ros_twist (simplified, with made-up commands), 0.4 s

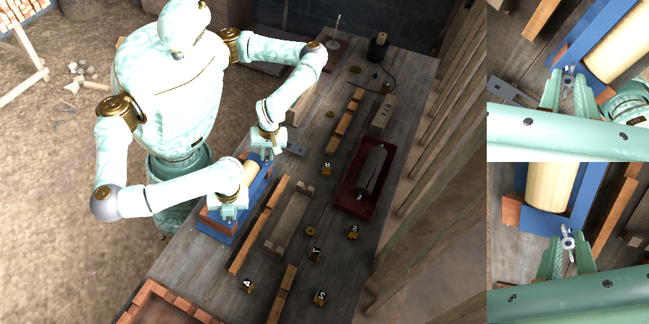R 531 -196 910, 0 0 -100, 71 70 0, 18. L 469 47 909, 0 0 -100, -74 -67 0, 18. Base. Camera 898 -533 1833, -41 44 -80, 74 68 0

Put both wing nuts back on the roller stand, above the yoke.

right_twist: {linear: {x: 0.000, y: 0.001, z: -0.033}, angular: {x: 0.00, y: 0.00, z: 0.00}}
right_gripper: {position: 0.000}
left_twist: {linear: {x: -0.001, y: -0.001, z: -0.034}, angular: {x: 0.00, y: 0.00, z: 0.00}}
left_gripper: {position: 0.000}
cmd_vel: {linear: {x: 0.000, y: 0.000}, angular: {z: 0.000}}
